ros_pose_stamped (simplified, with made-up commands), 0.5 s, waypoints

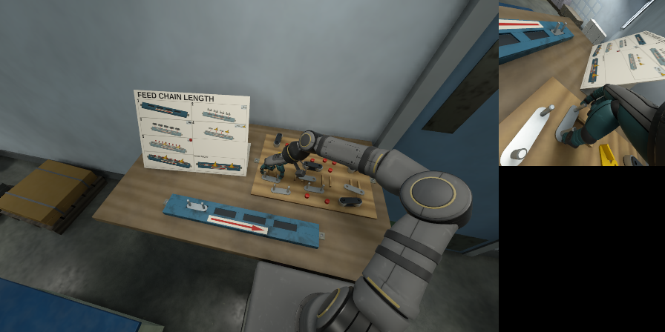R 482 198 900, -1 0 -100, 11 99 0, 38, tips 13 5 105, 13 74 105, 5 36 62. Base. Head 13 50. Camera 15 176 1504, 62 14 -77, 23 -97 0
pose: {position: {x: 0.4819, y: 0.1985, z: 0.8995}, orientation: {x: -0.054, y: -0.999, z: -0.001, w: 0.003}}
gripper: {position: 0.0378}
thumb: {thumb_x: 0.0127, thumb_y: 0.0048, thumb_z: 0.1045}
index: {index_x: 0.0129, index_y: 0.0741, index_z: 0.1054}
middle: {middle_x: 0.0051, middle_y: 0.0364, middle_z: 0.0623}
base: {forward: 0.0000, left: 0.0000, turn_left: 0.000}
head: {pan: 0.229, tilt: 0.877}

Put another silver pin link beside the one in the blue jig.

pose: {position: {x: 0.4800, y: 0.2025, z: 0.9034}, orientation: {x: -0.053, y: -0.999, z: -0.001, w: 0.003}}
gripper: {position: 0.0220}
thumb: {thumb_x: 0.0127, thumb_y: 0.0098, thumb_z: 0.1045}
index: {index_x: 0.0130, index_y: 0.0685, index_z: 0.1053}
middle: {middle_x: 0.0052, middle_y: 0.0364, middle_z: 0.0571}
base: {forward: 0.0001, left: 0.0000, turn_left: 0.000}
